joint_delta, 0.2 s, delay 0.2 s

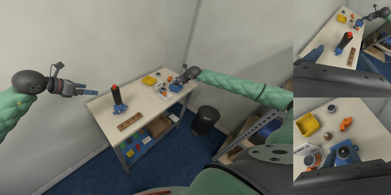R joints 34 74 -43 111 -126 51 32, 776 -511 876, 64 8 -77, 12 -99 0, 41. L joints 40 47 -31 132 -106 70 11, 643 113 1061, 36 -70 -62, -82 -56 14, 110. Torso joints 658. Base. Camera 139 -29 1421, 68 -23 -69, -32 -95 0

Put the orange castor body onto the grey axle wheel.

R540442504442489539483515 L500500500499500500500500 B500500500
